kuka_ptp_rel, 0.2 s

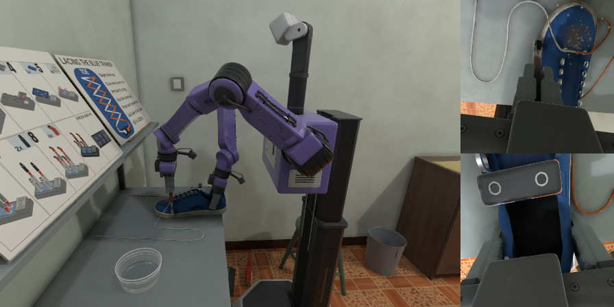R joints 137 -7 38 131 -94 -33 135, 350 -45 45, 29 2 -96, 8 -100 0, 72. L joints 133 6 36 94 -17 -57 63, 507 44 150, 1 -10 -99, 7 -99 10, 9. Torso joints 739. Base. Camera 321 885 567, -4 -95 -31, -100 4 2

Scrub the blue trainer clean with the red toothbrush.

R: GRIP(62.8)
L: PTP_REL {A1 1.46, A2 0.66, A3 0.91, A4 3.83, A5 -1.94, A6 2.03, A7 -2.18}
L: GRIP(0.0)
